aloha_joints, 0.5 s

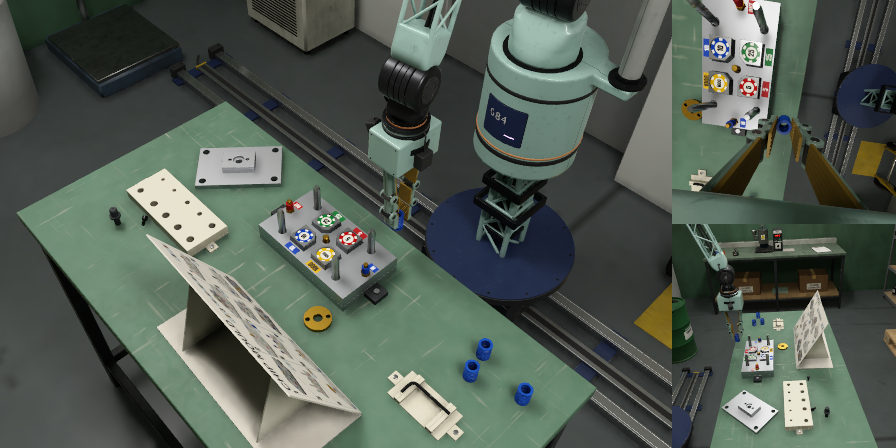R joints -9 34 125 0 20 98, 639 94 122, 1 0 -100, -100 0 -1, 27. Torso joints 167. Base. Camera 1390 741 1198, -44 -50 -75, -74 67 -1
[-0.152, 0.601, 2.183, 0.006, 0.345, 1.714, 0.15, 0.167, 0.000, 0.000, 0.000]

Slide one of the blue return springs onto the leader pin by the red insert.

[-0.129, 0.582, 2.018, 0.008, 0.545, 1.689, 0.00, 0.166, 0.000, 0.000, 0.000]
